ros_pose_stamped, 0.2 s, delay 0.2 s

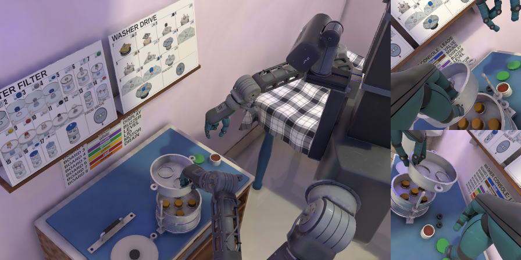R 456 -235 246, 0 0 -100, 80 60 0, 17, tips 15 24 125, 15 70 126, 6 43 74, -10 40 66. L 452 5 217, 22 -10 -97, -83 50 -24, 0, tips 17 -40 124, 21 -53 126, 4 -50 124, -13 -49 122. Base. Camera 156 933 1390, 23 -69 -68, -93 -37 7
right_pose: {position: {x: 0.4559, y: -0.2349, z: 0.2462}, orientation: {x: -0.448, y: -0.894, z: -0.001, w: 0.000}}
right_gripper: {position: 0.0171}
right_thumb: {thumb_x: 0.0151, thumb_y: 0.0243, thumb_z: 0.1247}
right_index: {index_x: 0.0153, index_y: 0.0698, index_z: 0.1255}
right_middle: {middle_x: 0.0063, middle_y: 0.0430, middle_z: 0.0737}
right_ring: {ring_x: -0.0100, ring_y: 0.0404, ring_z: 0.0659}
left_pose: {position: {x: 0.4523, y: 0.0048, z: 0.2169}, orientation: {x: -0.488, y: 0.864, z: -0.100, w: 0.072}}
left_gripper: {position: 0.0000}
left_thumb: {thumb_x: 0.0166, thumb_y: -0.0403, thumb_z: 0.1241}
left_index: {index_x: 0.0213, index_y: -0.0531, index_z: 0.1260}
left_middle: {middle_x: 0.0038, middle_y: -0.0497, middle_z: 0.1236}
left_ring: {ring_x: -0.0125, ring_y: -0.0487, ring_z: 0.1221}
base: {forward: 0.0000, left: 0.0000, turn_left: 0.000}

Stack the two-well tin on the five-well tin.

right_pose: {position: {x: 0.4559, y: -0.2353, z: 0.2462}, orientation: {x: -0.448, y: -0.894, z: 0.000, w: 0.000}}
right_gripper: {position: 0.0170}
right_thumb: {thumb_x: 0.0153, thumb_y: 0.0240, thumb_z: 0.1239}
right_index: {index_x: 0.0152, index_y: 0.0703, index_z: 0.1253}
right_middle: {middle_x: 0.0062, middle_y: 0.0431, middle_z: 0.0740}
right_ring: {ring_x: -0.0100, ring_y: 0.0406, ring_z: 0.0663}
left_pose: {position: {x: 0.4194, y: 0.0159, z: 0.2032}, orientation: {x: -0.481, y: 0.868, z: -0.101, w: 0.071}}
left_thumb: {thumb_x: 0.0191, thumb_y: -0.0765, thumb_z: 0.1032}
left_index: {index_x: 0.0186, index_y: -0.0285, index_z: 0.1131}
left_middle: {middle_x: 0.0044, middle_y: -0.0444, middle_z: 0.1205}
left_ring: {ring_x: -0.0116, ring_y: -0.0426, ring_z: 0.1188}
base: {forward: 0.0000, left: -0.0001, turn_left: 0.000}
